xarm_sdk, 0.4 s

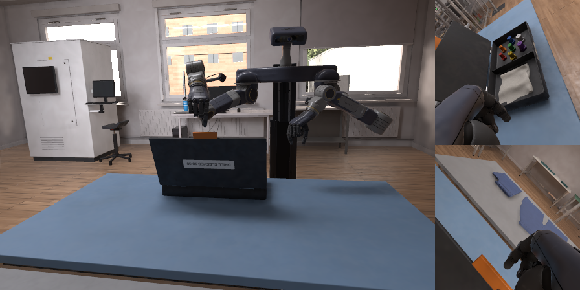R 671 -313 325, 9 4 -99, 95 30 10, 18, tips 15 24 124, 16 70 125, 6 43 74, -10 40 66, -21 39 60. L 391 41 202, 0 0 -100, -34 94 0, 25, tips 15 -19 124, 15 -75 126, 6 -43 74, -10 -40 66, -21 -39 60. Base. Camera 1700 -75 470, -96 -18 -21, -18 98 -3
right.set_servo_cartesian([670.6, -313.3, 325.3, 174.3, -0.4, 107.7])
right.set_gripper_position(161)
right.move_thumb(14.8, 23.7, 124.2)
right.move_index(15.5, 70.5, 125.3)
right.move_middle(6.4, 43.3, 74.2)
right.move_ring(-9.7, 40.1, 66.2)
right.move_little(-21.1, 39.2, 59.5)
left.set_servo_cartesian([391.5, 41.5, 202.4, -180.0, 0.2, -160.3])
left.set_gripper_position(218)
left.move_thumb(15.1, -19.4, 124.5)
left.move_index(15.1, -74.7, 125.8)
left.move_middle(6.3, -43.3, 74.1)
left.move_ring(-9.9, -40.3, 65.9)
left.move_little(-21.1, -38.9, 59.7)
base.move(0.0, 0.0, 0.0)

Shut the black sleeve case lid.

right.set_servo_cartesian([673.9, -313.2, 325.3, 173.9, -0.1, 107.8])
right.set_gripper_position(163)
right.move_thumb(14.9, 23.5, 124.2)
right.move_index(15.4, 70.6, 125.3)
right.move_ring(-9.8, 40.5, 66.0)
right.move_little(-20.9, 39.1, 59.6)
left.set_servo_cartesian([390.7, 41.4, 202.7, -180.0, 0.2, -160.3])
left.set_gripper_position(217)
left.move_thumb(15.2, -19.7, 124.5)
left.move_index(15.0, -74.7, 125.8)
left.move_middle(6.2, -43.3, 74.1)
left.move_ring(-10.0, -40.3, 65.7)
left.move_little(-21.6, -38.8, 59.6)
base.move(0.0, 0.2, 0.0)
